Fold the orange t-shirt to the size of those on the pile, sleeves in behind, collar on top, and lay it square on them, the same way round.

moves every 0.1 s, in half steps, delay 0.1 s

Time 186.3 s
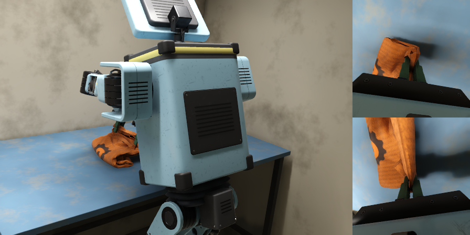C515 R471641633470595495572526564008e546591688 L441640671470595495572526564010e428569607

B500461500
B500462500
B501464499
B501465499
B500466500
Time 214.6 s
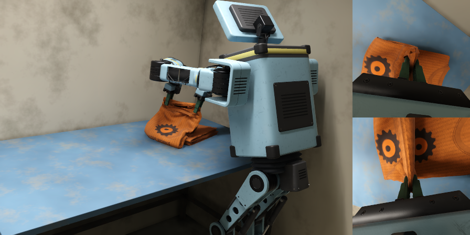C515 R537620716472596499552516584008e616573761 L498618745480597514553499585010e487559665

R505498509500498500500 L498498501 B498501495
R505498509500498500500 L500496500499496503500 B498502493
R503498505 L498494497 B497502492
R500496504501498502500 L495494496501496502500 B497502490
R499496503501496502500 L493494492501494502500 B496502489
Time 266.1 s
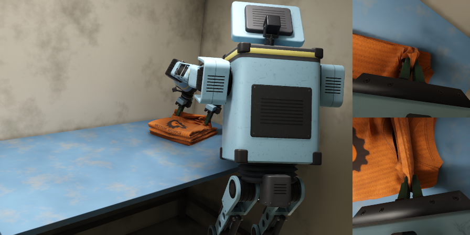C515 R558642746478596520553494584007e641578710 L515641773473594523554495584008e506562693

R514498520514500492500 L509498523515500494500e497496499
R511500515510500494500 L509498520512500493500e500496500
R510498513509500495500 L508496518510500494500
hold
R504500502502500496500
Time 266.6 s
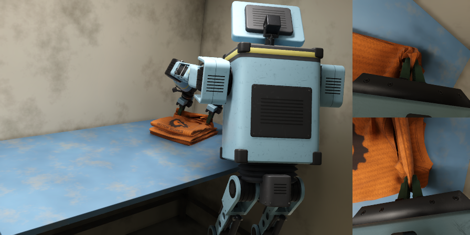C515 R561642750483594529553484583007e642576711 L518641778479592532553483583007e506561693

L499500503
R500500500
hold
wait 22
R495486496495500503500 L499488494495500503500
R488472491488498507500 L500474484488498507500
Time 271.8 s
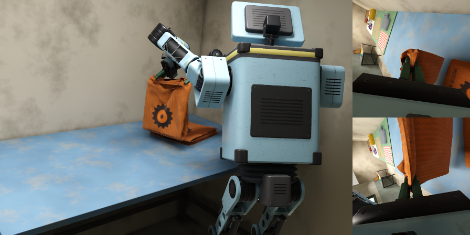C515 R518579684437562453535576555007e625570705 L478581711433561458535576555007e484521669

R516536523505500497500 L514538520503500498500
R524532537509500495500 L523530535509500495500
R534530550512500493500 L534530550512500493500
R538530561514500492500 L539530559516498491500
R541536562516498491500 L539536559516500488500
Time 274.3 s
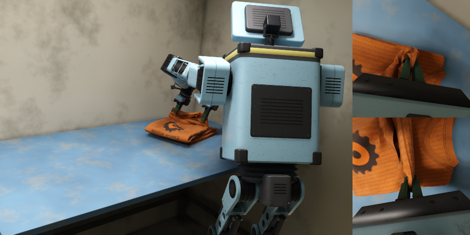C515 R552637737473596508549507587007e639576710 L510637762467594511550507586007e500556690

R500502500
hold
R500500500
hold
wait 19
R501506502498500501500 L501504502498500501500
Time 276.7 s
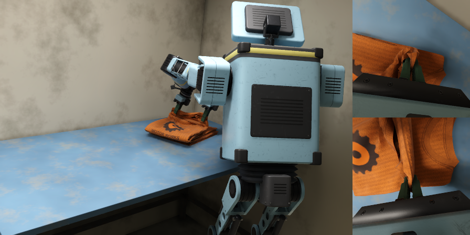C515 R552637737473596508549507587007e639576710 L510637762467594511550507587007e500556690

R502512503495500503500 L503510505494500501500
R504516507490500503500 L504516507490500503500
R504516507490500503500 L504516507490500503500
R503516505493500504500 L503514505491500505500
R502514503493500504517 L502512503493498504517
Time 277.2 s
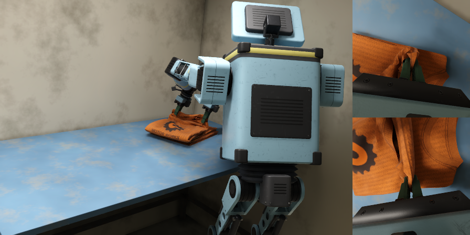C515 R552640738470595501549514586007e639578709 L511640763465593505549514586007e506560693

R502508503 L504508502
hold
L498500501500500500500
hold
hold
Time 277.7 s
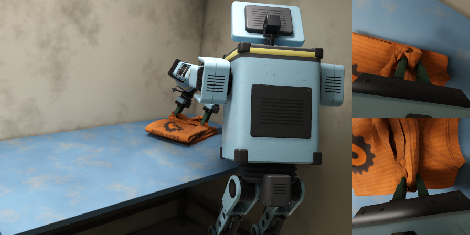C515 R553642739469595499549517585024e639580709 L511641764464593502549517586024e510562694

hold
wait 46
R502502503502500499504 L502500503503502498505
R507504508505502497511 L503502510507504496511
R509504511509504495500 L505502516509504495500
R510504513511506496519 L508502518511504496520e497494499
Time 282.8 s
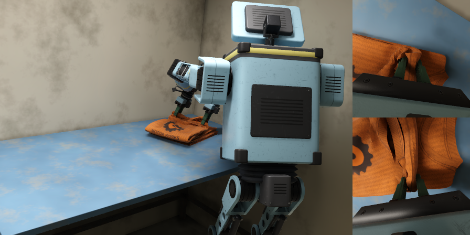C515 R554642740470595501550514585024e639579709 L512641765465594506550513585024e509562694

R512502516513506495500 L509502520513506495500e495492499
R514502517514504492518 L510500522512506493520
R514502517514502492500 L509502523514504492500
R515500519515502494503 L510500525516502491503
R516498521517502493500 L511498524516500491500
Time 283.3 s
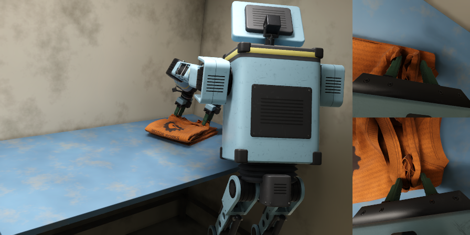C515 R557643744476596514554501584051e641577710 L514642771471594518554500584051e507561693

R515498519516500491503 L513498523514500492503
R514500517514500492500 L510500522515500494500
R512498516512500493500 L510498522513500495500
R511498515510500494500 L508496518510500494500
R509498511507500496500 L508496514509500495500
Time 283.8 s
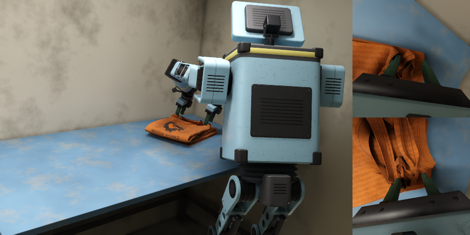C515 R561642749483595528553485583054e641574711 L517641777477592531553485583054e506562693

R506498506505500497500 L504498507
R501500502502500499503 L502500503502500499503
R500500500
L500500500
R500500500
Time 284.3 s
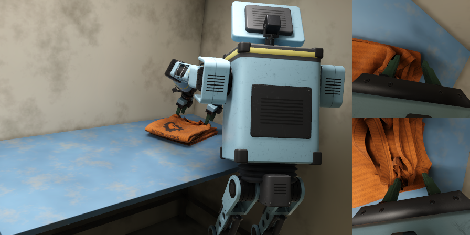C515 R562642750484594530553483583057e642574711 L518641778479592533553482583057e506562692

hold
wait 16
R502504503502500499500 L502506503
R506508506503500498500 L504512507502500499500
R509508508503500498500 L506510510503500498500
R511504512505500497500 L506504515505500497500
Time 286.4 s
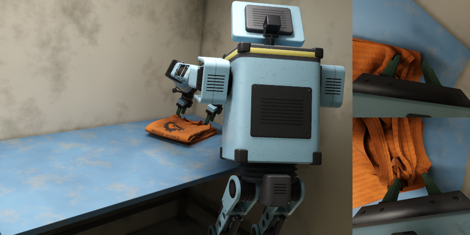C515 R562643751485594531553482583057e642574711 L518642779479592533553482583057e507563693

R512500516505500497500 L508502518507500496500
R514500520508500498500 L512502521508500498500
R517500522508500498500 L515498526508500498500
R517500522508498498500 L518498527508500498500
R516498523507500496500 L515500526510500497500
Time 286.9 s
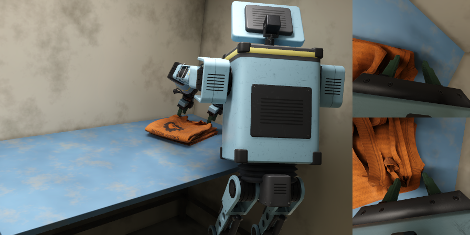C515 R566643756487592537552475581057e644574711 L521642785481590539552475582057e511566694

R515500522507500496500 L517500525507500496500
R515500522508500498500 L514498524505500497500
R516500521506500499500 L516498523506500499500
R513500518505500497500 L514502520506500499500
R510500517505500497500 L513500518506500499500
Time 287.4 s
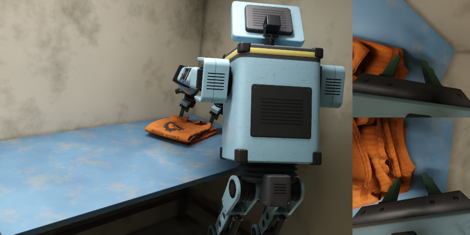C515 R570643761489590542552469580057e645573712 L525642791483588544551469580057e517569695

R508500514 L509500516
R507498512503500501500 L510500513503500498500
R504500507 L507500508
R501500502502500499500
hold
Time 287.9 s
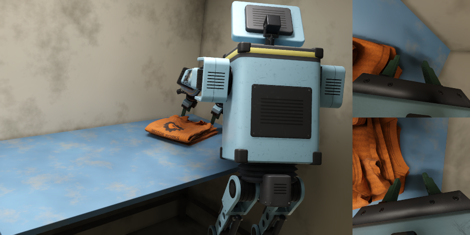C515 R572643764490589545551466579057e646573712 L527642795484587548551466579057e522571696

hold
R497486495498498501500 L497486495498498501500
R493474488497498502500 L493472488497500502500e475466501
R487466482495500503500 L489464481495500503500
R483470475493502504504 L485468474493500504503
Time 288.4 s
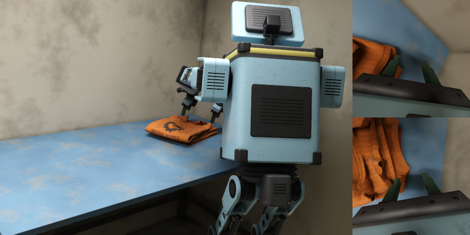C515 R571640763489589544551467580057e646571712 L527639794484587547551467579057e519568696

R477470467489502504500 L482472464490500503500
R472474459486500504500 L474472455489500504505
R466480450486500504500e487500498 L469478446486500504500
R463486445486500504503 L467486443484502505500
R464494447484500505500 L467494443482502506500
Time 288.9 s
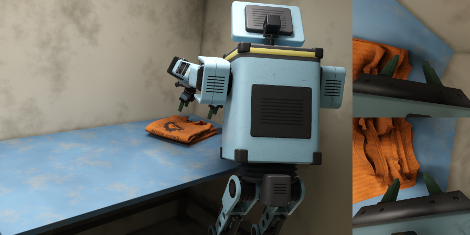C515 R564632752486593534553478582064e643569712 L520631781480591537552478582062e504557692

R466496450485500506500 L469496446484500505503e468476484
R469502454485500506500 L473504449484500505500
R471502457486500504500 L476502454487500505500
R476504463488502503500 L477504460489500504500
R479502471492500502503 L482500469490500503500
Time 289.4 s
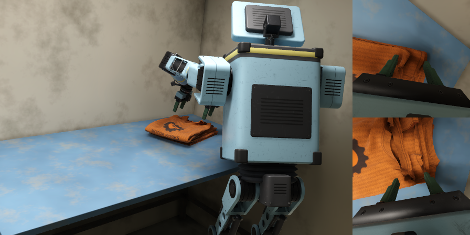C515 R556632740482596522553491584064e640570711 L514631769477594526554490584065e497553688

R488500484495500503500 L491502480
hold
hold
L501500502
hold
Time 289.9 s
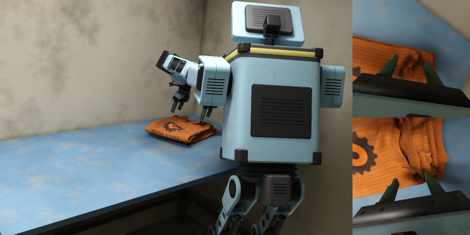C515 R553632736481596518554495584067e638571710 L511631764475594522554495584065e494552687

hold
R504506502500500500496 L503506501498500501497
R507514505498500501490 L505512504497500502491
R508520507497500502500 L505520504497500502500
R508522507495500503495 L505522504497500502494
R506524503495500503500 L505526501495500503500
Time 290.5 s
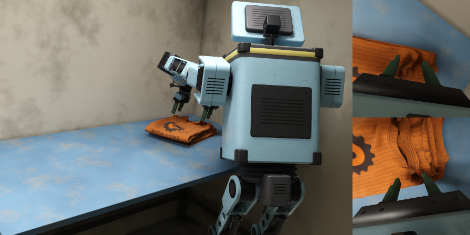C515 R555635737480597516554497584052e640573710 L512634765474595520554497584050e497555689

R505526501495500503500 L504526502495500503500
R503526501495500503500 L503524501496500505500
R501524502 L502524499
R499522498498500504500 L500520500497500502500
R501518497497500502488 L500518500497500502488
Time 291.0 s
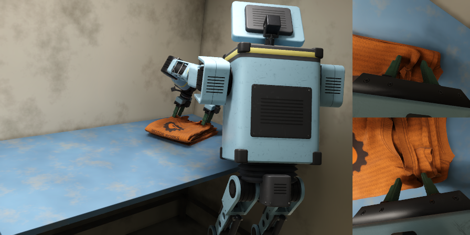C515 R556642738477597512554502584052e641578710 L513641765471594516554502584050e502559691

R503512501498500501500
R501506502500500500490 L501504502502500499487
R501504502502500499490 L501502502
R501502502502500499490 L500504500502500499490
R501502502502500499490 L501504502
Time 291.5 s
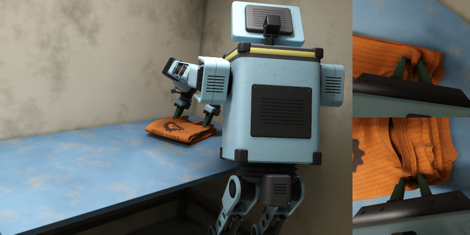C515 R556644738477597512554503584030e641579709 L513643765471595516554502584029e502560691

R501502502502500499490 L501504502502500499491e501498502
R501502502502500499490 Le501494502
R502502503502500499490 L501500502502500499495
R502502503502500499495 L501500502502500499495
R502502503502500499495 L501500502
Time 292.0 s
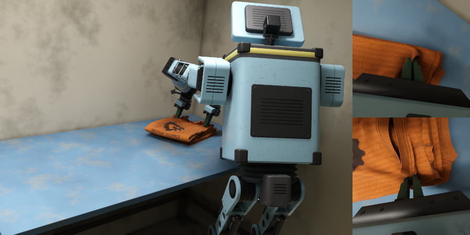C515 R556645738477597513554501584005e641579710 L513644766472594517554501584003e502560691

R501500502502500499500
hold
hold
R500502500500500500490
hold
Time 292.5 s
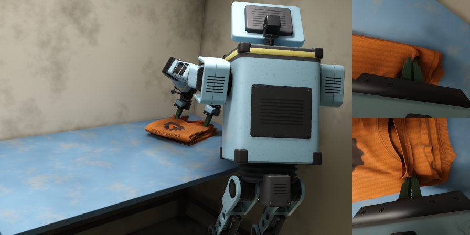C515 R556645739478597514554500584004e641578710 L513644766472594517554500584003e502560691

hold
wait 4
R501494502 L500492500
R501486502 L501484502
R501480502 L503478505
R501478502 L504480507
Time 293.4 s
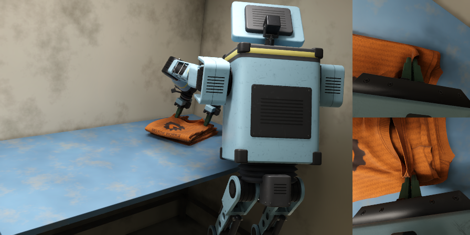C515 R556643739478597514554500584004e641578710 L513641766472594517554500584003e502559691

R503478505 L505480509
R504480507 L507480512
R507484512 L510482517
R509486516 L513486518
R510490517 L513492518
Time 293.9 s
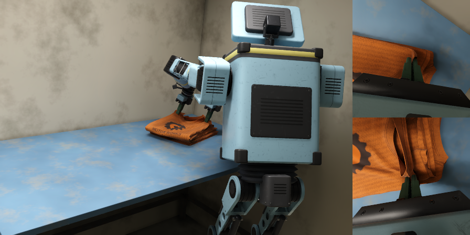C515 R557638741478597514554500584004e642575711 L515636769472595517554500584003e504557692

R508492514 L509494516
R505496509 L506496510
L502498503502500499500
hold
hold
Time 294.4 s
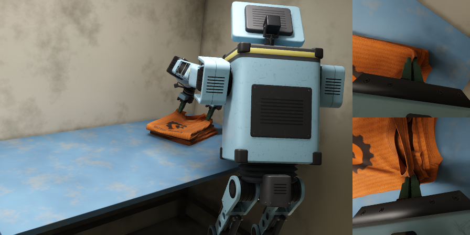C515 R559636743478597514554500584004e643574711 L517635772473595518554500584003e508558694

L498500501
hold
hold
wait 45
R503500505502500499500 L504500507
R507500512503500498500 L508500514502500499500
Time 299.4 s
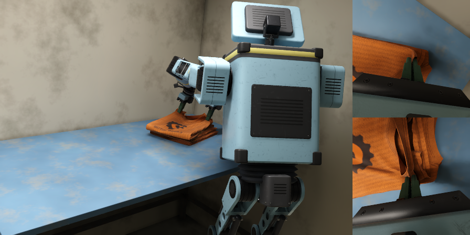C515 R559637743478597514554500584004e643574711 L517635772473595518554500584003e508558694

R510502517506500499500 L512502521506500499500
R511504519508500498500 L513504523506500499500
R511508519508500498500 L513506523506500499500
R510512517506500499500 L514508524508500498500
R509518516506500499500 L513514523509500499500
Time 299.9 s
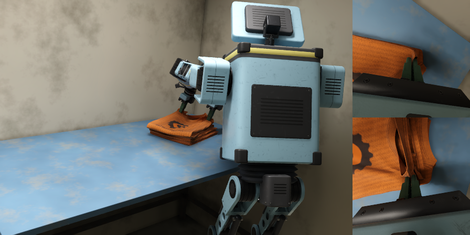C515 R561637747479596519554495584004e644574712 L520636777474594522554496584003e512561695

R507520512506500499500 L511520519507500500500
R505522509504500500500 L508522514506500499500
R504520507504500500500 L506522510
R502518503 L504520507503502498500
R501514502502500499500 L503516505
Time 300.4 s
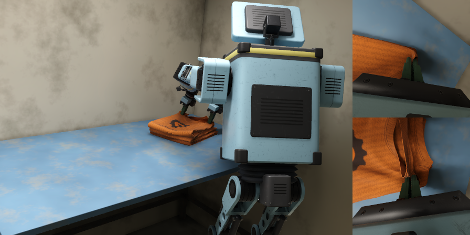C515 R563643750480595523554491584004e644576711 L522641782475593527553491584003e517566696

L501510502
R500504500
hold
hold
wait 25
R501500502500500500514 L501500502500500500515
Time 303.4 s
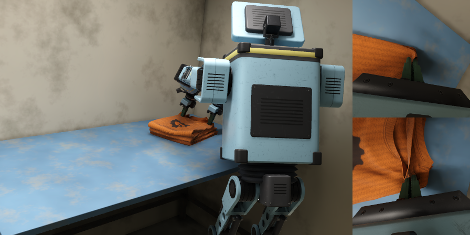C515 R563644750480595524554490584004e644577711 L522643782475593528554489584003e518567696

hold
L501500502
hold
hold
L500500500
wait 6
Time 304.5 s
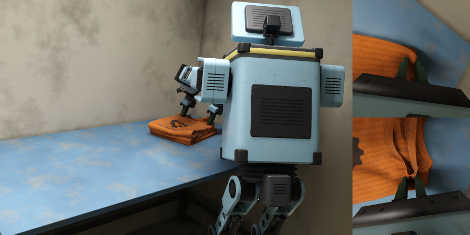C515 R563644751480595524554490584018e644577711 L523643782475593528554489584018e518567696

hold
R502496503503500498504 L502496503503500498504
R504492507506500494509 L505492504507500496509
R506490510508500493500 L507490508508498493500e489486497
R507490512510500494504 L509492508509500492505e490486499
R510492513512500493500 L513496511512500493500
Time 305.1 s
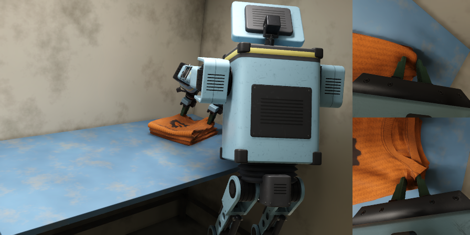C515 R564642753484594530553483583031e643574711 L524641784479592533553482583032e516565696

R512496514514500492503 L513498511512500493500
R513500518513500490500 L515500514513500490500
R515500522513500490500 L516498516515500489504
R516500523514500492500 L519500517515500489500
R515500522516500491503 L519500517514502492500
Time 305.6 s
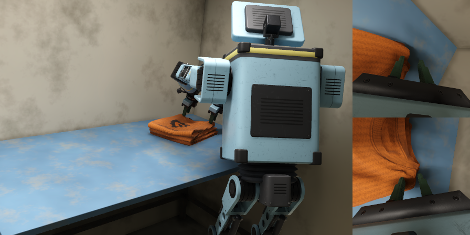C515 R568642757491591540551470580034e643573711 L528641787485589543551469580036e513565695

R515500522514500492500 L517500518514502492500
R514502520514500492500 L516502516513500490500
R514504520511500491500 L513502515511500491500
R510504517509500492500 L511502515510500494500
R509502516510500494500 L510500513510500494500
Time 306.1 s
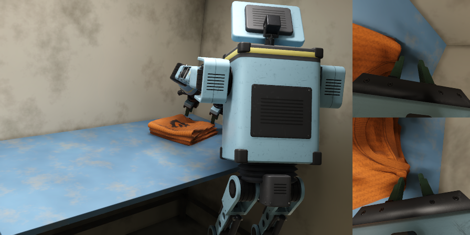C515 R571642763498586551549457576037e642572711 L532641792492584554549456576036e513566695

R508502514509500495500 L509502511509500495500
R505500509 L504500507
R502500503
hold
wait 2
R503484505502500499504 L501484506502500499506
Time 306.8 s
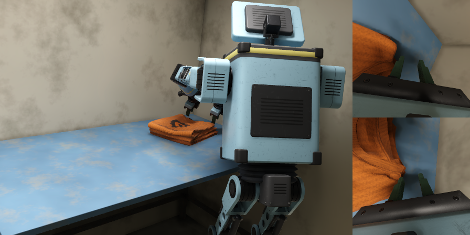C515 R573642765500584555547452574037e641572711 L533641794494582557547452574036e513567695

R508468509502500499510 L504466511502500499511
R507452508500500500500 L503450510499500498500
R502448499496500500506e511478507 L498448501494500501507e497464502
R492438491490500503500 L487440489489500504500
R485436478483502507507 L476434479483502507507
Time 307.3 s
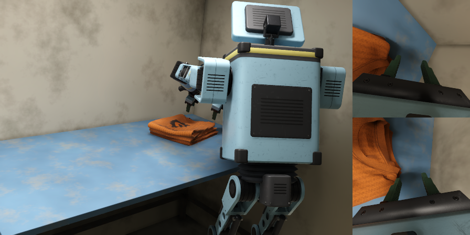C515 R574632766500585553547453574053e644566713 L533630795494583556547453575054e512560695

R479434471482502508500 L469436470482502508500
R474444462479502508505 L465446463480502509504
R470456455479500508500 L461458456480500509500
R469466451479500508503 L461466453479500508503
R468474449480502509500 L461476449480500509500e473468486
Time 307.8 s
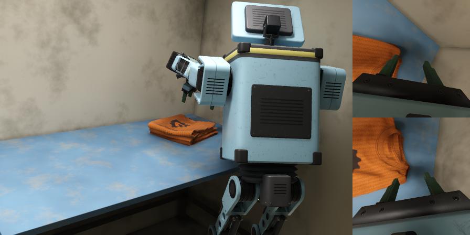C515 R567617756494593537551471581068e643559713 L525615785488590541551470580068e504550692

R465480448482502508500 L463482448482500508500e472470484
R469488451485500506500 L466490453483500507500e473478481
R473494458487500505500 L472496459487500505500
R484498477 L483498475492500502500
R496500493497500502503 L496498493498500501503
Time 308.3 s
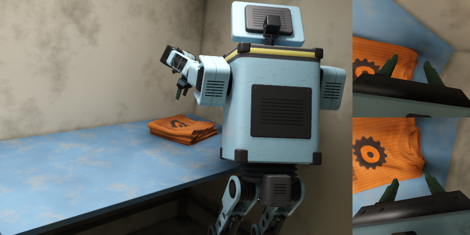C515 R560613745489596525553485583068e640559712 L516612774483594528553485583068e498545688

L500500500
R501500502500500500500
hold
hold
hold
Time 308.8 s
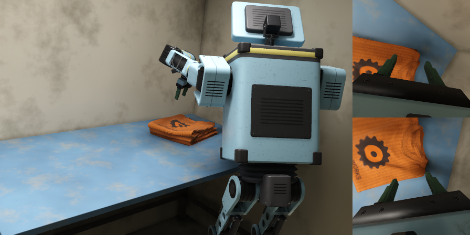C515 R559613744488596523553486583071e640559712 L516612773482595527553486583071e497544687

hold
R497490490497500502505 L494490490497500502505
R492478479495500503514 L487476477493500504514
R491466468491500505500 L481464467491500505500
R487462461490500506510 L480460461490500506510
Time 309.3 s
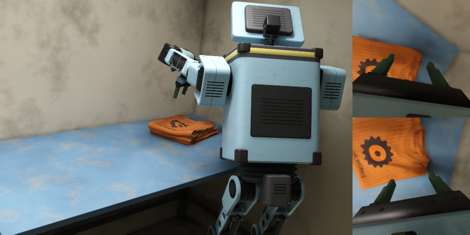C515 R558609740486597520554491584085e640558712 L513607768480595524554490584085e495541686

R486458460488500507500 L475456457488500507500
R485456458488500507509 L474452455488500507509
R486456460488500507500 L475454457488500507500e482468476
R487460461490500506506 L477458460488498507506e487468477
R490466467491498505500 L480464465491498508500
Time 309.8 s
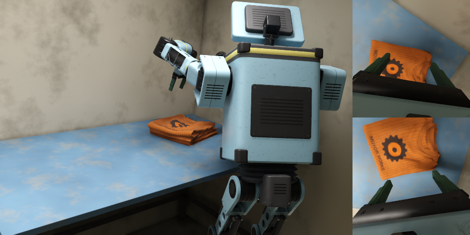C515 R554597729480597510554503584110e640554712 L507595757474596514554503584110e490533680

R492472474491500505500 L484470472492500507500
R495484487 L491482484
R498496497498500501500
R500500500
hold
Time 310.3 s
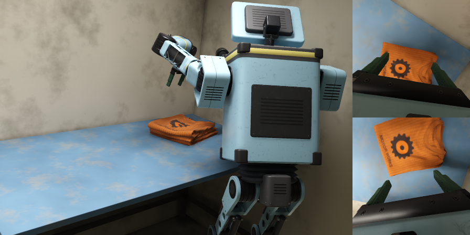C515 R553594726477597506554507584110e640553712 L505591753472595510554507584110e488531678

hold
hold
hold
hold
hold
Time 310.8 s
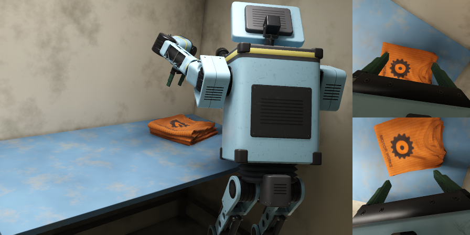C515 R553594725477597506554507584110e640553712 L505591753472595510554507584110e489531678

hold
hold
hold
